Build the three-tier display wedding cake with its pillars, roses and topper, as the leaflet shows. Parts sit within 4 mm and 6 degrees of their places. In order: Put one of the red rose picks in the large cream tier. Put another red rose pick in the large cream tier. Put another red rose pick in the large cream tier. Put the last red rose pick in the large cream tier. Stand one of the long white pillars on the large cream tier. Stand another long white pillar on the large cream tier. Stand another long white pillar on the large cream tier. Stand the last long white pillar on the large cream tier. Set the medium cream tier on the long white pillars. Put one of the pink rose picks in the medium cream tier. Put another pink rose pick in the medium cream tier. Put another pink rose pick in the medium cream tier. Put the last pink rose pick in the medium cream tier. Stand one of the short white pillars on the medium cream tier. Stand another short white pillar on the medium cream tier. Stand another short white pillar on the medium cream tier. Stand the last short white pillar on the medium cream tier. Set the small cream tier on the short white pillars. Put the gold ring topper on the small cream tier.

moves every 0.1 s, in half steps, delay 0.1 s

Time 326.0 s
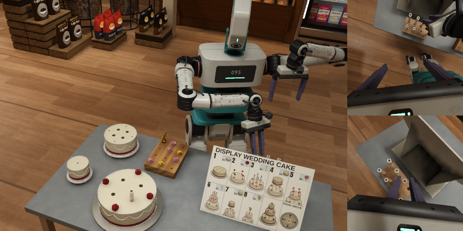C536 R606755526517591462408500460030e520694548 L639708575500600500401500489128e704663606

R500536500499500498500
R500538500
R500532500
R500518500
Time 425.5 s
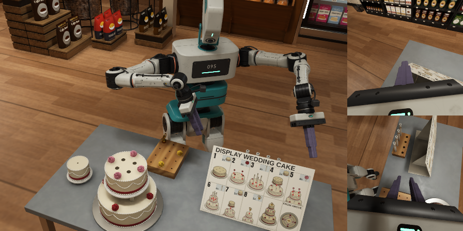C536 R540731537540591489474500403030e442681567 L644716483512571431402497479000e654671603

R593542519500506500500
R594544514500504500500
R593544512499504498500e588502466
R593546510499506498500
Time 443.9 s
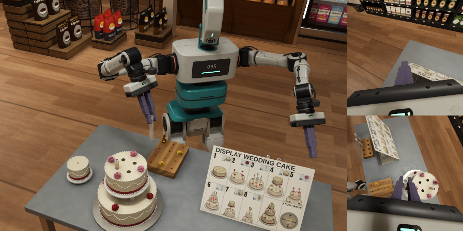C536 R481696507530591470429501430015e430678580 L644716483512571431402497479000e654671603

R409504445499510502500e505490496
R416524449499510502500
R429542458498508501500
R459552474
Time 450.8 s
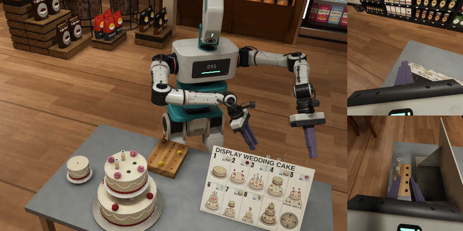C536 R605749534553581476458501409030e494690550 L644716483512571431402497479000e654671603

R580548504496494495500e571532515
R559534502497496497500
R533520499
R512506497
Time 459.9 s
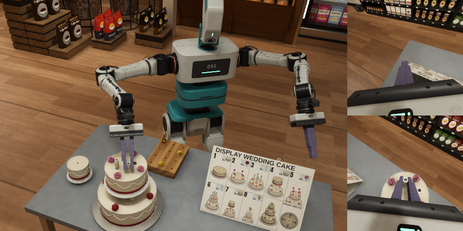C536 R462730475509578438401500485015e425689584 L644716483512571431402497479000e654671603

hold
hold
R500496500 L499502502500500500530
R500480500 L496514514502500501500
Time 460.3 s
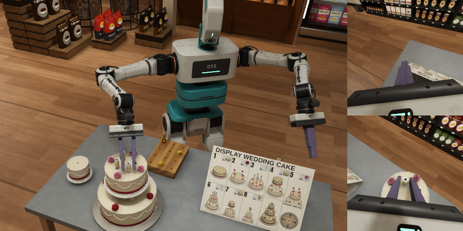C536 R462730475509578439401500485030e425689584 L644716483512571431402497479000e654671603

R500458500 L494528529506502500500
R500434500 L491546548511502501500
R500420500 L487560562513502502500e527502528
R502432501 L483568570515502502500
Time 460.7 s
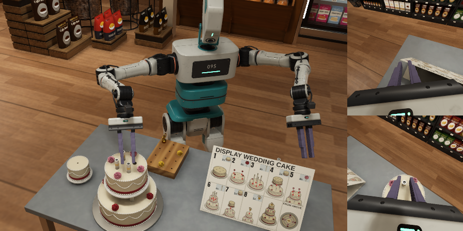C536 R462719475509578438401500485030e426687583 L642724491511575435402498480030e658672606

R500454500 L482570572517504501500
R499476498 L482570572517504501500
L483570572515502502500
R500500500 L483570572516502504500e519508522
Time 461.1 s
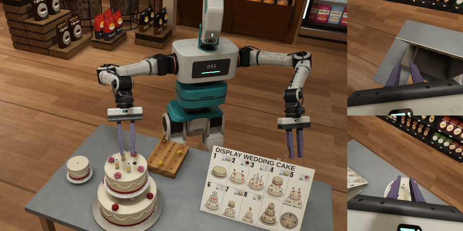C536 R462710475509578439401500485030e428684581 L639739507510582444402499482030e664674612

L484570573518504503500
L483566570517504501500
L484564567515502502500
L488550551511502503500
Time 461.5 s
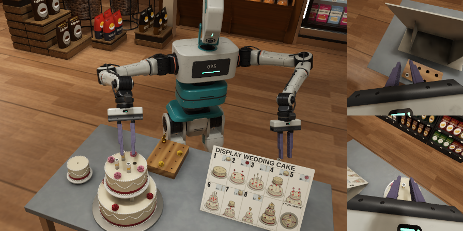C536 R462710475509578438401500485030e428684581 L635754523507588454401500484030e668676616

L492534536509502502500
L497516518
L497504505
hold
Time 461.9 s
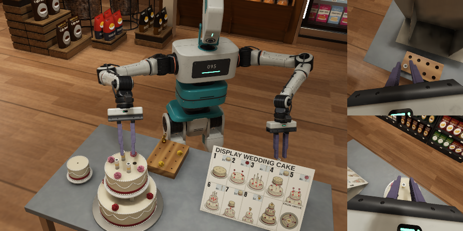C536 R462710475509578438401500485030e428684581 L634761530506591458401500485030e670679618

hold
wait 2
L502506499
L502514499502500499500
L502526499
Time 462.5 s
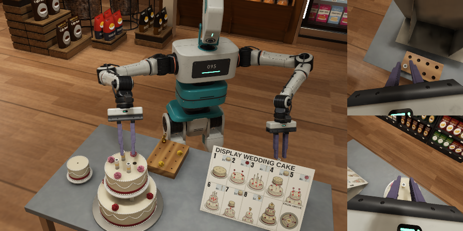C536 R462710475509578438401500485030e428684581 L634761530506591458401500485030e670679618

L500536500
L501538502e498510494
L500532500
L500520500
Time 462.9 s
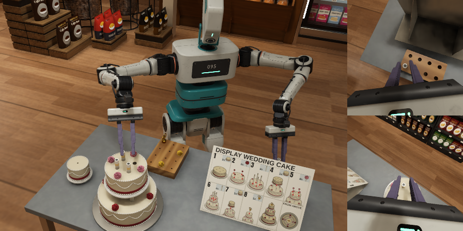C536 R462710475509578438401500485030e428684581 L634768530506591459401500485030e670682616

hold
hold
L500498500500500500479
hold
hold
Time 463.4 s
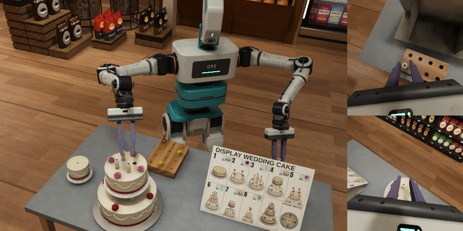C536 R462710475509578438401500485030e428684581 L634771530506591459401500485030e670683616

hold
hold
hold
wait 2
L500482500
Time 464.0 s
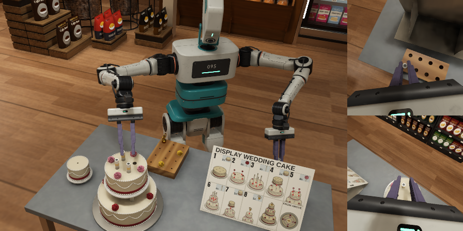C536 R462710475509578438401500485030e428684581 L634770530506591459401500485015e670683616

L500458500
L500432506
L497420518e507464525
L490428543e513464538
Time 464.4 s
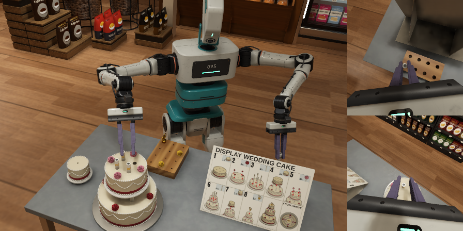C536 R462710475509578438401500485030e428684581 L634759531506591459401500485015e670679618

L483444570e518474549
L479456585e524482560
L478462590e521488558
L478464588e519490557
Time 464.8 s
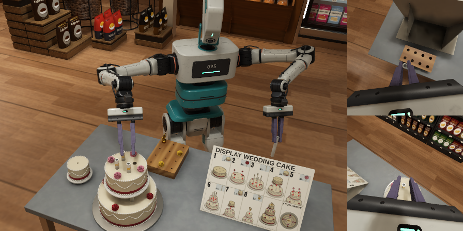C536 R462710475509578438401500485030e428684581 L631747546507591458401500485015e675673629

L479466583e513492550
L484474565
L490484543
L496494522
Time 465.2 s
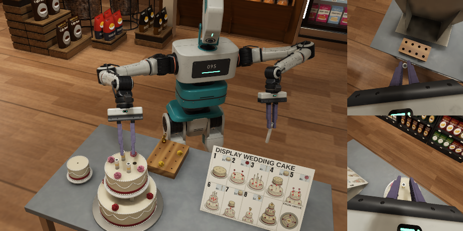C536 R462710475509578438401500485030e428684581 L627740562507591458401500485015e678672640

L500498506
hold
hold
B500500498
B500500494
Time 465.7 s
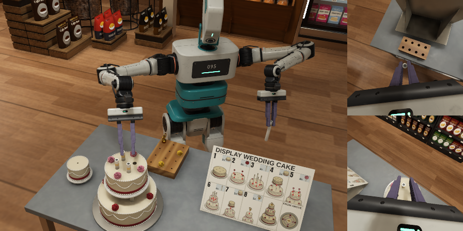C536 R462710475509578438401500485030e428684581 L627739564507591459401500485015e679672642

B500500487
B500500480
B500500474
R498500501 L498500499 B500500467
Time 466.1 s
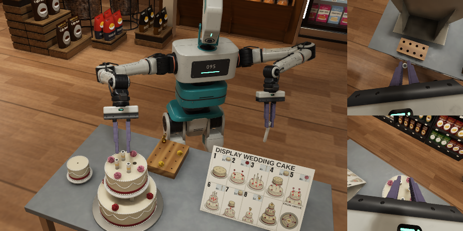C536 R456710478507578438401500489030e425684585 L624739561505591459401500489015e678672637

R498500501 B500500461
B500500455
R498500501 B500500450
B500500444
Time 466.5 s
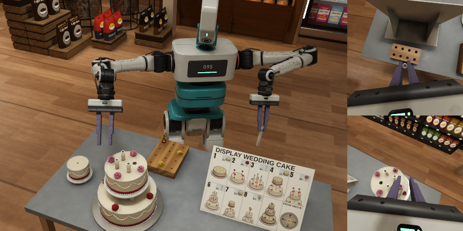C536 R435710490499578438400500501030e418684600 L612740552500591459400500501015e675672621

R499500502 B500500439
B500500435
L498498501 B500500431
R500500500 B500500428
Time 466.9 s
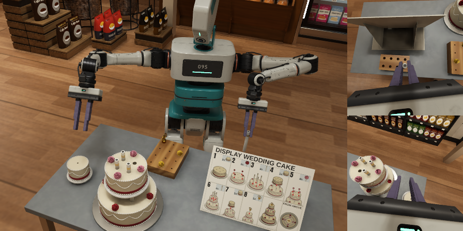C536 R406710513488578439402500519030e409684624 L591740541492591459402500519015e666672597

B500500425
L500500500 B500500422
B500500420
B499500418
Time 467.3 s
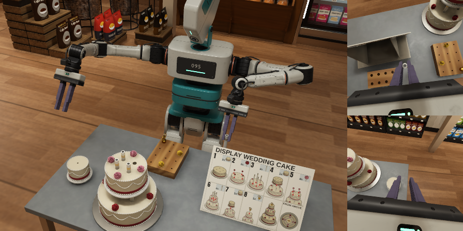C536 R377710549474578443409500541030e406684656 L564739534483591462409500541015e649672570

B499500417
R499500502 B500500417
B500500418
B500500419
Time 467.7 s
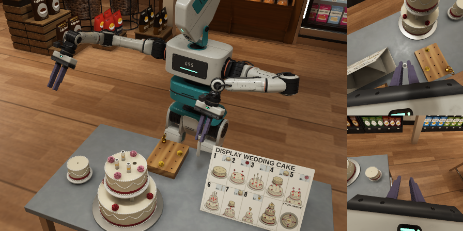C536 R355710596461578452423500563030e411685692 L532739533474591468422500563015e624672547

B500500420
B500500422
B500500424
L500500500 B500500427
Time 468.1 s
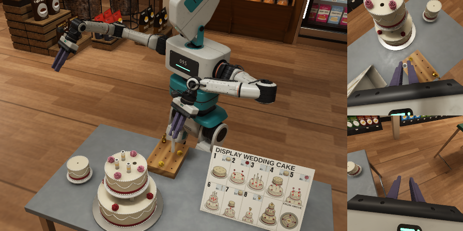C536 R346710644450578463440500580030e424685724 L502739540467591475440500580015e595672531

R501500498 B500500431
B500500435
B500500439
B500500444
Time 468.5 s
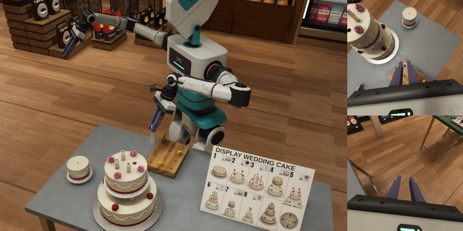C536 R349710687443578475459500591030e441685748 L478739552462591483459500591015e567672523

B500500450
B500500455
R499500498 B500500461
B500500467
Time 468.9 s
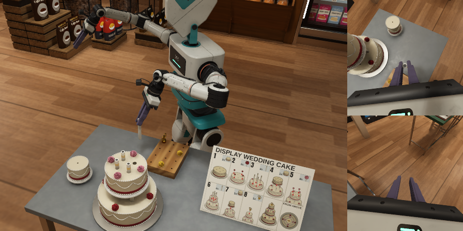C536 R356710717440578484474500597030e458685763 L463739563460591489474500597015e545672521

R499500498 L502500499 B500500473
B500500480
B500500487
R499500496 L501500498 B500500493
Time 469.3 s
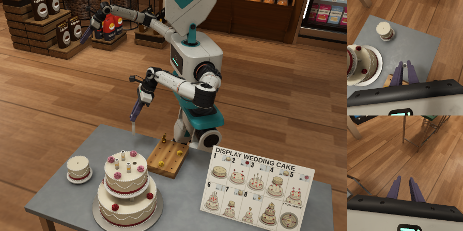C536 R362710733439578489483500598030e467684770 L455739571459591492482500598015e534672521

hold
hold
hold
hold
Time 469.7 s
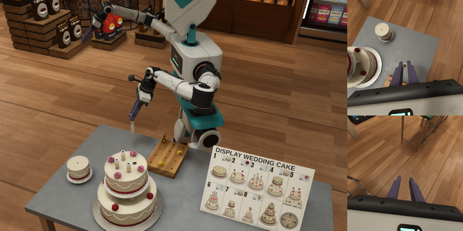C536 R363710735439578490484500599030e468684771 L454739572459591493484500599015e533672521

L503488480500494500500
L507474458500486500500
L510460435500476500500
L513450415500470500500
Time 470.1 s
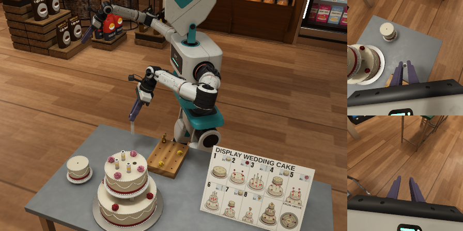C536 R363710735439578490484500599030e468684771 L455736565460591490477500597015e536672520

L513446409500468500500
L512444407498466501500
L514444406498466499500e527498498
L514444406499466498500e521494500
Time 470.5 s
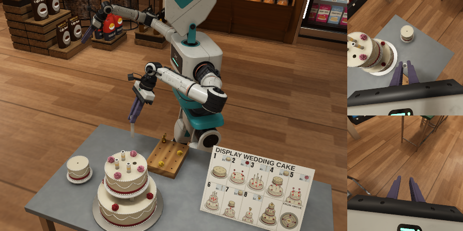C536 R363710735439578490484500599030e468684771 L458723545463591481453500588015e545675519

L514444406500466500500e515492502
L514444406498466501500
L516444406498466501500
L514442406498468499500
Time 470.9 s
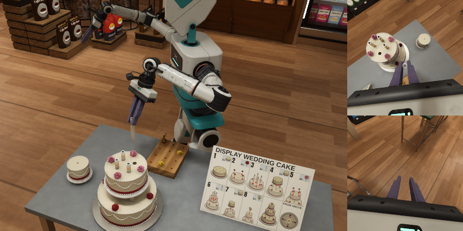C536 R363710735439578490484500599030e468684771 L461711524469591473432499574015e549673519

L515444408498468499500
L515444408498466501500
L516448406498466501500e486474508
L514460406498466501500e484474509
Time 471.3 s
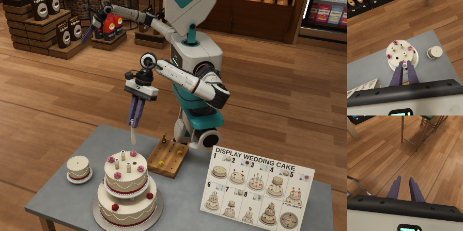C536 R363710735439578490484500599030e468684771 L464699504477591466416499554015e547671520

L512504419496470501500e494496502
L509550439496478499500
L504562465
L501550489500496500500
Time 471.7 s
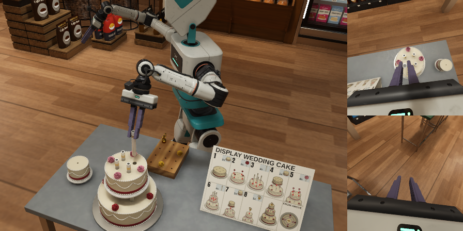C536 R363710735439578490484500599030e468684771 L466702488485591461407500537015e545669520

L500526500
L501508502
hold
hold
L498510501
